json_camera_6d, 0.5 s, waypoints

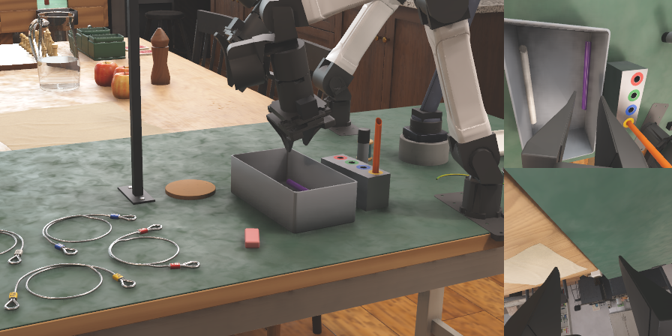R -31 -185 1853, -59 81 0, 32 24 -92, 75. L 75 -44 1441, 20 85 49, 90 -35 24, 30. Camera 505, 2 -95 -31
{"right": {"position": [-0.031, -0.185, 1.853], "rotation": [0.740, 0.544, 0.395, 0.318, 0.235, -0.918], "gripper": 0.075}, "left": {"position": [0.075, -0.044, 1.441], "rotation": [-0.380, -0.398, 0.835, 0.904, -0.353, 0.243], "gripper": 0.030}}

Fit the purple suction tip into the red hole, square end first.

{"right": {"position": [-0.031, -0.185, 1.853], "rotation": [0.740, 0.544, 0.396, 0.318, 0.235, -0.918], "gripper": 0.075}, "left": {"position": [0.058, -0.022, 1.452], "rotation": [-0.511, -0.362, 0.780, 0.825, -0.462, 0.326], "gripper": 0.030}}
